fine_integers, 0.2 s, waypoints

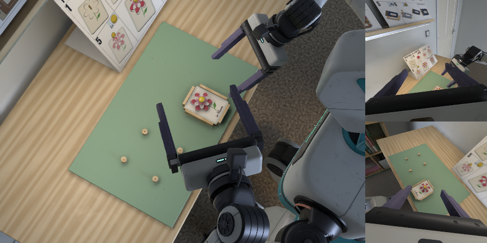R 394 -34 168, 33 50 -80, 84 -55 0, 100. L 361 159 438, 71 -59 -38, -64 -77 2, 128. Camera 222 424 1235, 17 -26 -95, -81 -58 2
39433,-3428,16792,-23985,-13001,-7964,10024,36056,15946,43824,21940,-7719,14629,12800

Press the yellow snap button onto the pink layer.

done
